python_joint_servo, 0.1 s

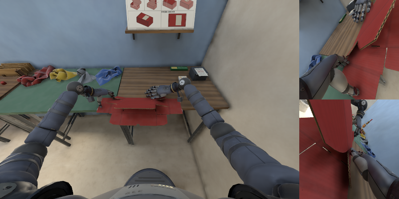R joints 45 18 -35 68 75 -69 -68, 622 -64 874, 20 18 -96, 8 98 20, 26, tips 53 105 73, 26 138 103, 4 153 102, -17 145 97, -40 123 85. L joints 30 43 -20 89 65 -70 -28, 575 306 886, 2 0 -100, -75 66 -2, 87, tips 15 4 124, 21 -98 125, 4 -98 125, -12 -98 122, -28 -99 105. Torso joints 716. Base. Head 1 49. Camera 121 -1 1426, 66 1 -75, 1 -100 0
right.servo_j([0.788, 0.308, -0.615, 1.186, 1.315, -1.198, -1.190])
right.gripper.move(0.026)
right.move_thumb(0.053, 0.105, 0.073)
right.move_index(0.026, 0.138, 0.103)
right.move_middle(0.004, 0.153, 0.102)
right.move_ring(-0.017, 0.145, 0.097)
right.move_little(-0.040, 0.123, 0.085)
left.servo_j([0.520, 0.751, -0.350, 1.545, 1.138, -1.228, -0.491])
left.gripper.move(0.087)
left.move_thumb(0.015, 0.004, 0.124)
left.move_index(0.021, -0.098, 0.125)
left.move_middle(0.004, -0.098, 0.125)
left.move_ring(-0.012, -0.098, 0.122)
left.move_little(-0.028, -0.099, 0.105)
torso.move(0.716)
base.move(0.000, 0.000, 0.000)
head.move(0.012, 0.850)

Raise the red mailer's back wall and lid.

right.servo_j([0.792, 0.300, -0.628, 1.162, 1.299, -1.191, -1.217])
right.gripper.move(0.037)
right.move_thumb(0.069, 0.094, 0.079)
right.move_index(0.027, 0.143, 0.097)
right.move_ring(-0.018, 0.144, 0.098)
left.servo_j([0.504, 0.730, -0.360, 1.497, 1.141, -1.200, -0.528])
left.gripper.move(0.090)
left.move_thumb(0.018, 0.000, 0.125)
left.move_middle(0.002, -0.112, 0.125)
left.move_little(-0.028, -0.098, 0.105)
torso.move(0.715)
head.move(0.009, 0.850)
